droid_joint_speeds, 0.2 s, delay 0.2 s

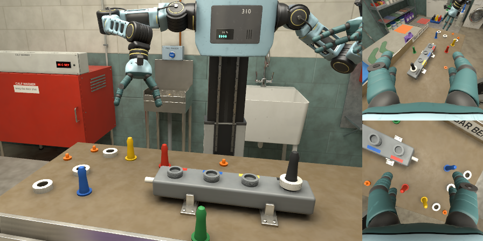R joints 42 86 -54 127 -114 65 -62, 443 -327 276, 38 3 -93, 27 -96 8, 112, tips 19 -66 131, 19 66 131, -19 66 131, -19 -66 131. L joints -4 52 28 121 -68 80 -137, 423 253 456, 37 -83 -42, -93 -37 -7, 112, tips 19 66 131, 19 -66 131, -19 -66 131, -19 66 131. Torso joints 915. Base. Camera 1263 -133 493, -95 -7 -32, -7 100 0

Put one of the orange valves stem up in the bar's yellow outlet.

[0.81, 0.44, -1.37, 0.09, -0.59, -0.30, 0.95, 0.00, 0.000, 0.000, 0.000, 0.000, 0.000, 0.000, 0.000, 0.000, 0.000, 0.000, 0.000, 0.000, 0.01, 0.01, -0.01, 0.00, 0.00, 0.00, 0.01, 0.00, 0.000, 0.000, 0.000, 0.000, 0.000, 0.000, 0.000, 0.000, 0.000, 0.000, 0.000, 0.000, -0.004, 0.000, 0.000, 0.00]
